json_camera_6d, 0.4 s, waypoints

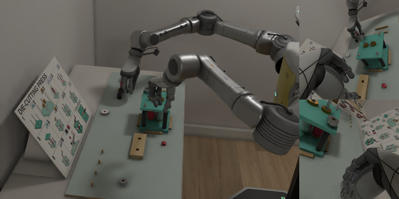R -85 -48 1803, -6 85 52, -43 45 -79, 20, tips 16 33 134, 26 69 135, 7 69 135, -11 46 60. L 43 21 1384, -5 86 52, 57 45 -69, 29, tips 15 -28 134, 25 -74 135, 7 -73 135, -11 -43 71. Base. Camera 958, 5 -86 -51
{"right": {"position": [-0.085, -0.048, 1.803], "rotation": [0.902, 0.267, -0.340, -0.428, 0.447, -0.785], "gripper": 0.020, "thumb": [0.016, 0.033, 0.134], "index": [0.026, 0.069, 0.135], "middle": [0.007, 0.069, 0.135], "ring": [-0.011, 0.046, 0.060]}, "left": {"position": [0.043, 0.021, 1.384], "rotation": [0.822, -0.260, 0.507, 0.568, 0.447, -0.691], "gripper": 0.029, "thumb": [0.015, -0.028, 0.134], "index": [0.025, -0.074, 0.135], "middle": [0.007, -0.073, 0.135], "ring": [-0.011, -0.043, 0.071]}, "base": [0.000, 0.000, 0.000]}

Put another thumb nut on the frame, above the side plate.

{"right": {"position": [-0.028, -0.082, 1.738], "rotation": [0.902, 0.264, -0.341, -0.427, 0.446, -0.786], "gripper": 0.005, "thumb": [0.017, 0.046, 0.131], "index": [0.024, 0.061, 0.133], "middle": [0.007, 0.064, 0.133], "ring": [-0.011, 0.045, 0.061]}, "left": {"position": [0.044, 0.021, 1.384], "rotation": [0.824, -0.255, 0.507, 0.565, 0.447, -0.694], "gripper": 0.030, "thumb": [0.015, -0.028, 0.134], "index": [0.026, -0.074, 0.135], "middle": [0.007, -0.073, 0.135], "ring": [-0.011, -0.043, 0.071]}, "base": [0.000, 0.000, -0.001]}
